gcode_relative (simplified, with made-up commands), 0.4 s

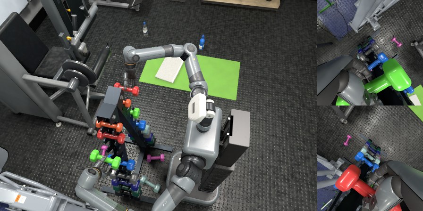R 542 -215 1119, 0 91 -41, -4 -41 -91, 19, tips 17 31 123, 25 67 125, 6 67 125, -18 105 120. L 549 220 1025, -1 -92 -40, -1 -40 92, 22, tips 14 -29 123, 25 -66 125, 6 -69 125, -19 -114 118. Base. Camera 129 503 2234, 15 -49 -86, -97 -22 -4

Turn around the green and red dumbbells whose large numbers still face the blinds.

T1 G91 G1 X-0.9 Y17.6 Z-3.7 A0.2 B-0.2 C0.2 S4.6
T1 M100 (ring) -0.2 2.1 -0.2
T2 G91 G1 X-1.9 Y-16.9 Z-5.3 A0.3 B1.6 C0.8 S7.3
